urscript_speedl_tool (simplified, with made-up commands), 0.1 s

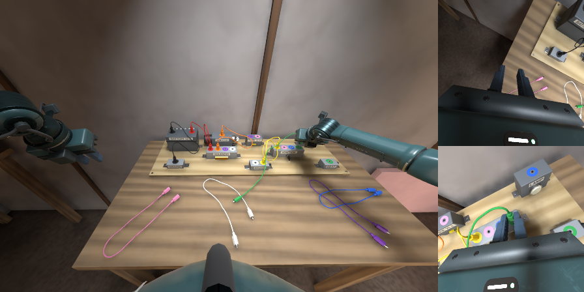R 394 407 559, 17 72 68, 97 0 -25, 13. L -382 301 322, -11 90 41, 97 0 26, 26. Base. Head 0 38. Camera 511, 0 62 79, 100 0 0

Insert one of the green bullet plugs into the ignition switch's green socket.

right: speedl(in_tool([-0.017, -0.007, 0.013, 0.00, 0.00, 0.00]), a=5)
right: rq_move(255)
left: speedl(in_tool([0.000, 0.000, 0.000, 0.00, 0.00, 0.00]), a=5)
left: rq_move(194)
set_base([0.000, 0.000, 0.00])
set_head([0.00, 0.00])
